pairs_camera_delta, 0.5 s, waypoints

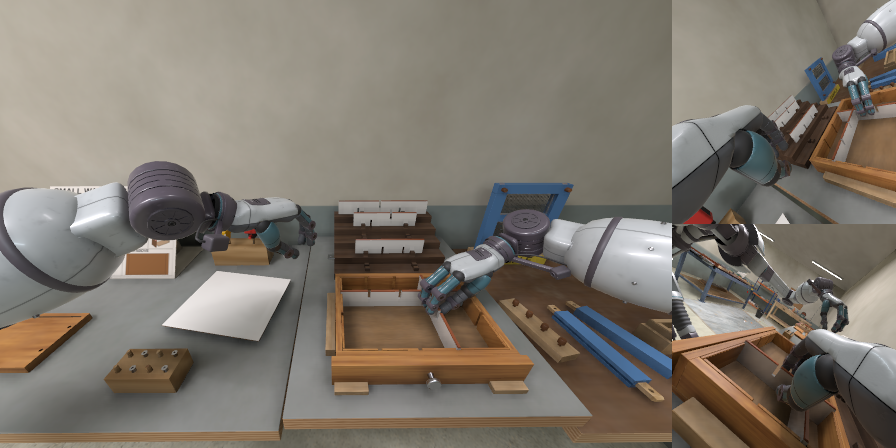R 246 191 526, -39 87 32, -89 -27 -37, 20, tips 22 52 151, 30 96 155, 6 90 155. L -89 57 499, 25 71 66, -62 64 -46, 20, tips 22 -53 152, 30 -96 155, 6 -90 155. Camera 448, 0 -90 -44

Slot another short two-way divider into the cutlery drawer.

R: position x=+25 y=-62 z=-26 rotation rx=-0.4 ry=+7.7 rz=+3.7 grip=-1 thumb thumb_x=+0 thumb_y=+0 thumb_z=+0 index index_x=+0 index_y=+0 index_z=+0 middle middle_x=-1 middle_y=+0 middle_z=+0 | L: position x=+1 y=-1 z=+1 grip=-1 thumb thumb_x=+1 thumb_y=+0 thumb_z=+0 index index_x=+0 index_y=+0 index_z=+0 middle middle_x=+0 middle_y=+0 middle_z=+0
